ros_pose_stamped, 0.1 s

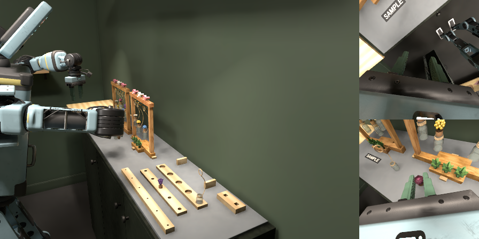R 481 57 96, 64 52 -57, 62 -79 -2, 19. L 348 362 236, -1 -1 -100, -76 -65 2, 51. Base. Camera 107 -1226 602, 47 83 -31, 87 -49 1
right_pose: {position: {x: 0.4810, y: 0.0566, z: 0.0956}, orientation: {x: -0.837, y: -0.286, z: -0.438, w: 0.159}}
right_gripper: {position: 0.0191}
left_pose: {position: {x: 0.3477, y: 0.3618, z: 0.2361}, orientation: {x: 0.907, y: -0.420, z: -0.003, w: 0.008}}
left_gripper: {position: 0.0505}
base: {forward: 0.0000, left: 0.0000, turn_left: 0.000}

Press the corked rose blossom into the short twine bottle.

right_pose: {position: {x: 0.4761, y: 0.1154, z: 0.0984}, orientation: {x: -0.824, y: -0.319, z: -0.432, w: 0.179}}
right_gripper: {position: 0.0001}
left_pose: {position: {x: 0.3477, y: 0.3619, z: 0.2361}, orientation: {x: 0.907, y: -0.420, z: -0.002, w: 0.009}}
base: {forward: 0.0002, left: 0.0000, turn_left: 0.000}
